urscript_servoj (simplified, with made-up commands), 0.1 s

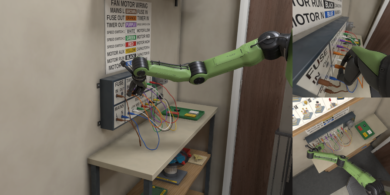R joints 35 56 55 -112 139, 355 -721 270, 11 -45 -89, -99 -15 -5, 1, tips 17 35 107, 19 57 107, 6 45 63, -11 43 56. Torso joints 847. Base. Camera 1461 206 647, -77 -58 -25, -61 80 2
servoj([0.6148, 0.9715, 0.9596, -1.9544, 2.4257])
rq_move(252)
set_thumb([0.017, 0.035, 0.107])
set_index([0.019, 0.057, 0.107])
set_middle([0.006, 0.045, 0.063])
set_ring([-0.011, 0.043, 0.056])
set_torso([0.847])
set_base([0.000, 0.000, 0.0000])

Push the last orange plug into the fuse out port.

servoj([0.6134, 0.9719, 0.9618, -1.9553, 2.4261])
rq_move(255)
set_thumb([0.018, 0.039, 0.105])
set_index([0.020, 0.053, 0.105])
set_middle([0.006, 0.044, 0.064])
set_ring([-0.011, 0.043, 0.057])
set_base([0.000, 0.000, -0.0002])
